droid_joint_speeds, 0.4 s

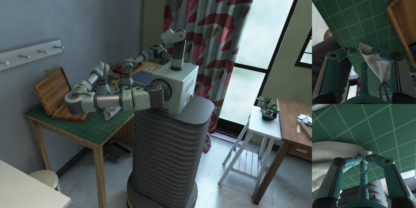R joints 94 39 -106 112 -120 91 9, 457 -179 40, 0 0 -100, -81 -59 0, 6, tips 0 -12 145, 10 6 144, -8 3 144. L joints 80 37 -72 121 -139 132 48, 414 149 122, -1 0 -100, 97 23 -1, 42, tips 0 29 146, 25 -15 146, -25 -14 147. Torso joints 290. Base. Camera -327 1017 817, 35 -79 -51, -89 -45 8

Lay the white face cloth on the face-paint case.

[0.00, 0.00, 0.00, 0.01, 0.00, 0.00, 0.00, 1.00, 0.000, 0.000, 0.000, 0.000, 0.000, 0.000, 0.000, 0.000, 0.000, 0.07, -0.53, -0.19, -0.84, -0.01, -0.26, -0.42, 0.70, 0.000, 0.000, 0.000, 0.000, 0.000, 0.000, 0.000, 0.000, 0.000, 0.000, 0.000, 0.000, 0.000]
